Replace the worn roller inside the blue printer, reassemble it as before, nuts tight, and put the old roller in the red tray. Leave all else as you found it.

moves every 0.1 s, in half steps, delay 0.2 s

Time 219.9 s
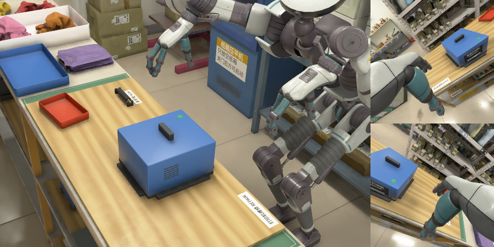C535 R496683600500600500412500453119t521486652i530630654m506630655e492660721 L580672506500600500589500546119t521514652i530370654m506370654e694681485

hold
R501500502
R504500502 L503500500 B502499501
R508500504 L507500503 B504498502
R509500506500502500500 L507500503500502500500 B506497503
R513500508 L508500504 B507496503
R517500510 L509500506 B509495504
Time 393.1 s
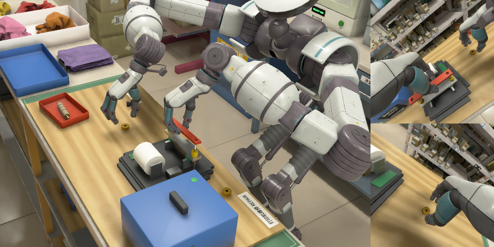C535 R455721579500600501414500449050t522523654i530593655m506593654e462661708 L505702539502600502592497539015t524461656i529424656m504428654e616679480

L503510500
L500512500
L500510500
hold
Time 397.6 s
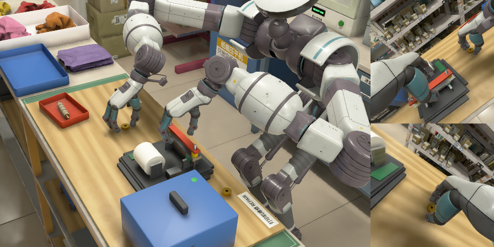C535 R455730579500600501414500449039t522528654i529588655m506587654e461666707 L505709539500600507593498536052t521477653i530406655m505404654e621683480

Rt500505500i500495500m500495500 L500456503494484498500
Rt500505500i500495500m500495500 L500446503493480499500
Rt499505500i500495500m500495500 L500450503493482499500
Rt499506500i500494500m500495500 L499464502494488498500
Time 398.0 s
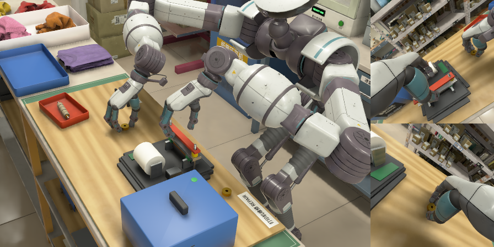C535 R455730579500600501414500449027t522534654i529582655m506581654e461666707 L505702539500600503590499544050t521477653i530407654m505406654e618680480

Rt500500499i500499499m500495500 L500482500
Rt501505499i500496499m500499500 L500494500498498499500
Rt501512497i500493498m500498499
Rt501519495i500490497m500497498
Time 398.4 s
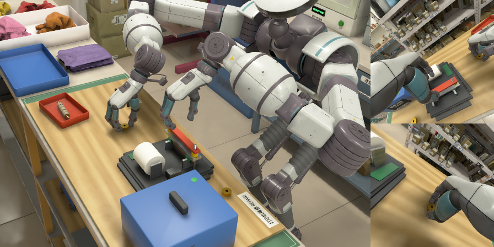C535 R455730579500600501414500449023t521535654i530580655m506577655e461666707 L505696539500600500586500550050t521477653i530407654m505406654e613675481

Rt501519495i500489497m500496498
Ri500487497m500494498
hold
Rt502515496i499489497m500495498
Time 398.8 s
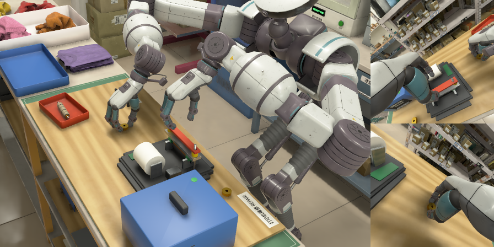C535 R455730579500600501414500449020t521538653i530579655m506577655e461666707 L505696539500600500586500551050t521477653i530407654m505406654e612675481

Rt503512497i499491497m501497498
hold
R500498500 L502500497
R500482500e502482504 L512500484500496500500
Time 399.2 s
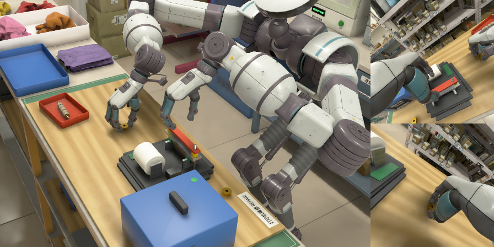C535 R455730579500600501414500449020t520537653i530579655m505576654e461666707 L505696539500600500586500551050t521477653i530407654m505406654e612675481

R504460498 L528500468500492500500
R513430490t502514496i499490497 L551500446502488501500e572498491
R524410483 L567500428502484501500
R533400478500500500500m500496499 L576498420500482500500
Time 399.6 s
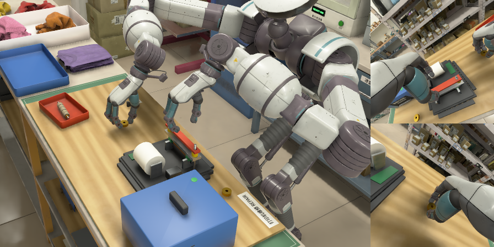C535 R455724579500600501414501449020t521537653i530579655m506576654e462663707 L509696535500600500584500554050t521477653i530407654m505406654e616676480

R540402473500498500500t502516496i500488497e508446468 L576502420500482500500
R546408468500494500500t502517495i500487496m500495498e508446468 L574510421500482500500
R556420462500486500500e508454461 L572524422498484499500
R566442456500476500500e505470458 L565546429498488499500
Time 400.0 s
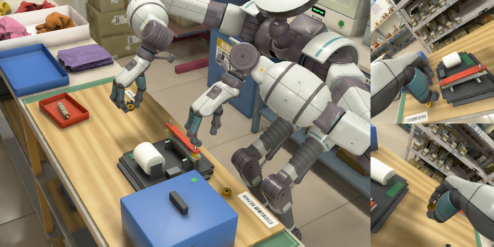C535 R463704574500600500414500448020t521538653i530580655m506576654e463654702 L524696518500600500576500565050t521477653i530407654m505406654e638677479

R573464451500468500500t503517495e502482458 L553568440500490500500
R571486449500464500500e500492462 L539588454500494500500
R567498454498464499500e499502463 L528594468
R566502456498464499500e497506465 L518578481
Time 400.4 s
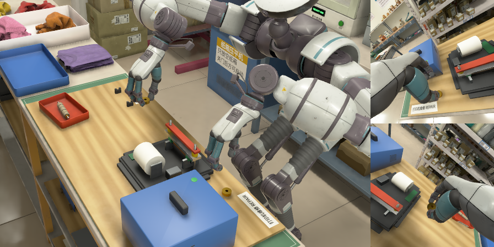C535 R477692564499600500426500433019t521538653i531579655m506576654e464647694 L537707504500600500570500571050t521477653i530407654m505406654e659680481

R561502459500466497500e497508465 L512552489
R549504467500472497500e498506473 L505526494
R533502478498480499500 L501510498
R517500488498490499500
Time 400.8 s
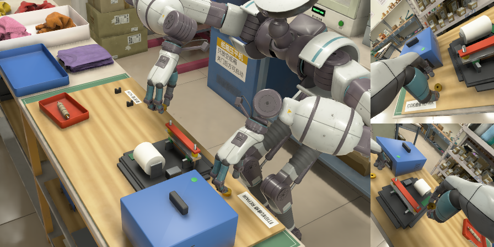C535 R491693555500600500445500416019t521538653i531579655m506576654e464647686 L541722500500600500570500571050t521477653i530407654m505406654e669683484

Rt503514496i499489497m501496499
Rt503512497i499490497m500497499
hold
R502502501m500497499
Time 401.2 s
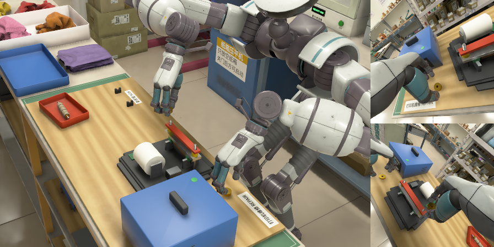C535 R494693552500600500451500413020t521538653i531579655m506576654e464647683 L541723500500600500570500571050t521477653i530407654m505406654e670683484

R507510498
R511520496
R511528496
R507528498
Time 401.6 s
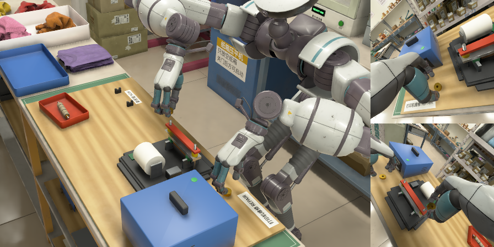C535 R495694552500600500451500413020t522538653i530579655m505576654e464648683 L541722500500600500570500571050t521477653i530407654m505406654e670683484

R503516500
hold
hold
R501500498
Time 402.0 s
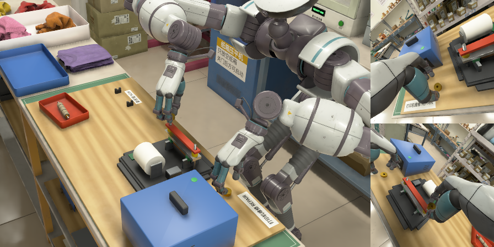C535 R496699552500600500451500413020t522538653i530579655m506576654e463650681 L541723500500600500570500571050t521477653i530407654m505406654e670683484

R501506498
R500510500
R500512500
R500510500
R500512500
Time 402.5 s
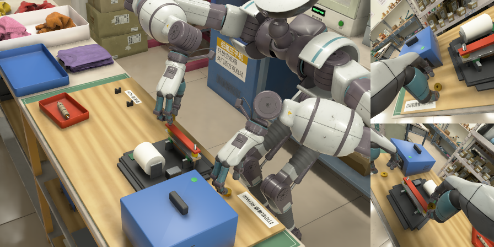C535 R497700552500600500451500413020t522538653i530579655m506576654e463651681 L541722500500600500570500571050t521477653i530407654m505406654e670683484

R500512500
R500512500
R500510500
R500508500i499490497
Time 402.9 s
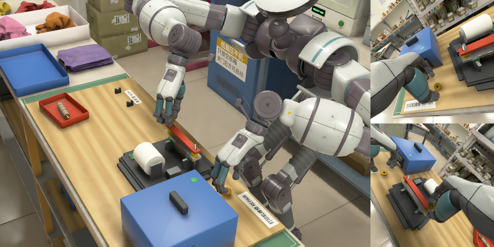C535 R497702552500600500451500413020t522538653i530579655m506576654e463652681 L541722500500600500570500571050t521477653i530407654m505406654e670683484

Rt502515497i499489497m501496499e500496503
R500500500t502516495i499488496m501496498
Rt503518495i499487496
hold
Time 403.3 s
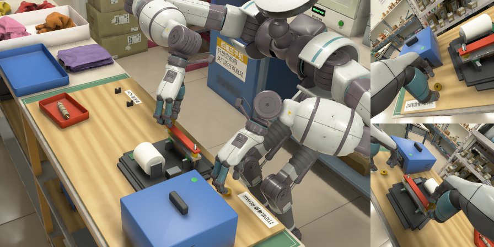C535 R496703552500600499451499413020t522537653i530579655m506576654e463653681 L541722500500600500570500571050t521477653i530407654m505406654e670684484

hold
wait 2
Rt502517496e498506499
Rt501508498i500494498m500498499
Rt500499500i500500501m500499500
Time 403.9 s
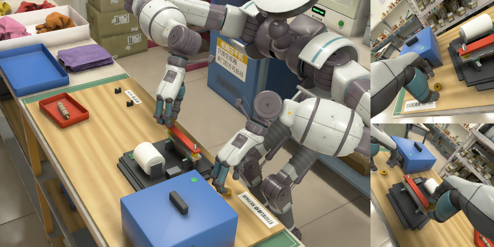C535 R496703552500600500451500413020t522537653i530579655m506576654e463652681 L541722500500600500570500571050t521477653i530407654m505406654e670684484

R500500500500502500500i500501500m500501500
Rt500499500
R500502500500502500500i500501499m500501500
R501500498t500499500m500502500
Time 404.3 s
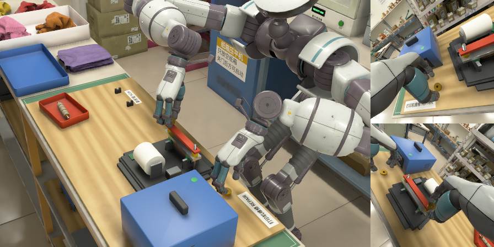C535 R496703552500600500451500413022t521536654i530580655m506576654e463653681 L541722500500600500570500571050t521477653i530407654m505406654e670683484

R495500491502502501500t500495500i500505500m500507500
R492500481t500491500i499509500m500512500
R503502467t500491499i500507500m500510500
R514502457t501495499i500503500m500505500
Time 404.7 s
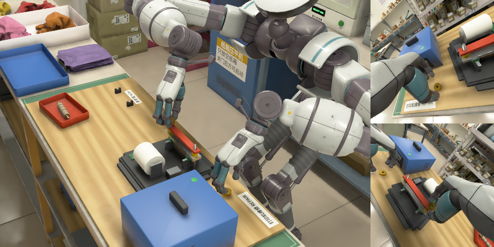C535 R496703551501600500449500414025t521535654i530582655m506578654e463653680 L541722500500600500570500571050t521477653i530407654m505406654e670683484

R503502451
R482500455t501502499i500499500
R462500474t499504499e502502488
R450502496t498504499e497504513
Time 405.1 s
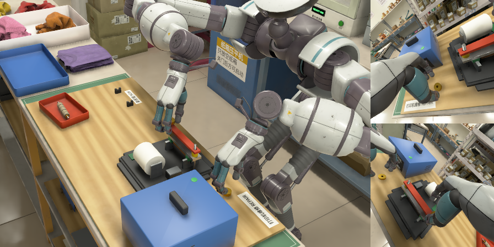C535 R497703543500600500449500414047t522522653i530589655m506589654e463653672 L541722500500600500570500571050t521477653i530407654m505406654e670683484

R454502522t495504500e493506538
R468502543t494501500
R492502552t494496501
R520504549t496494502
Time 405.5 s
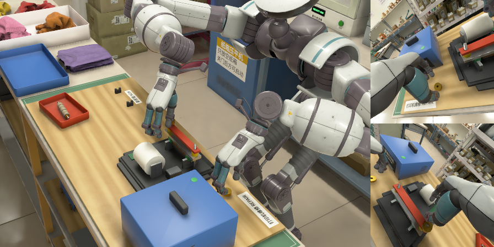C535 R489703540500600501448501414037t525532652i530588655m506589654e463654672 L541723499500600500570500571050t521477653i530407654m505406654e670683484

R542500528t499494502
R549500506t501495501e504488488
R545500479e505488468
R531502461t504500500e507490452
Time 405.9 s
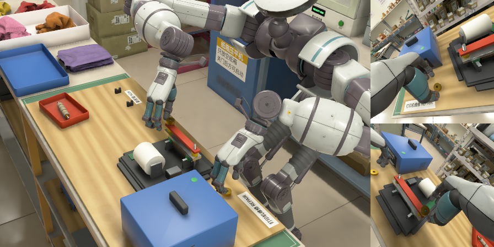C535 R491704549500600500449500414041t517527653i530588655m506589654e462654680 L541722500500600500570500571050t521477653i530407654m505406654e670683484

R505500453t504503500
R482500455t503506500
R461500472t501506500
R450502496t499505500
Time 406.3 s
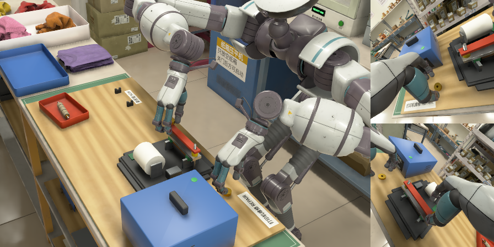C535 R498704544500600500449500414046t520522654i530588655m506589654e464652672 L541722500500600500570500571050t521477653i530407654m505406654e670684484

R454502522e494504536
R469502542t496500499
R496500550t496497500
R521500547t498495500
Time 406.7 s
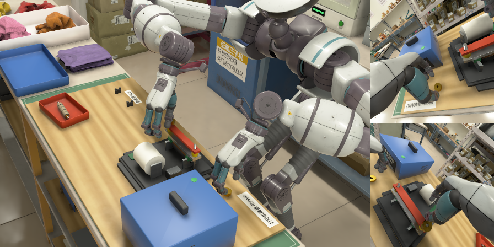C535 R489704540500600501449501414036t524532653i530588655m506589654e463654672 L541723499500600500570500571050t521477653i530407654m505406654e670684484

R540500530t500494501
R551502507t502494501
R547502479t504496500e505486468
R532502459
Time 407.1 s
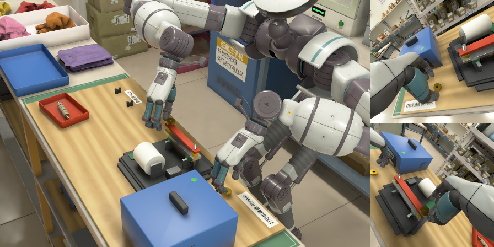C535 R489704549500600500449500414038t518531653i530588655m506589654e462654680 L541722500500600500570500571050t521477653i530407654m505406654e670683484

R506500451t504502500
R481502457t502504500
R460502473t501505500
R453500495t500504500
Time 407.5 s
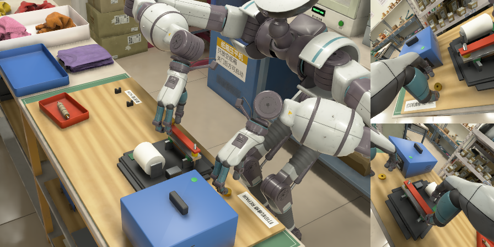C535 R498704544500600500449500414045t521523653i530588655m506589654e464653672 L541722500500600500570500571050t521477653i530407654m505406654e670683484

R457500522t497503500e493506538
R469502542t496500500e494500549
R493502551t495497500
R520502549t497494500
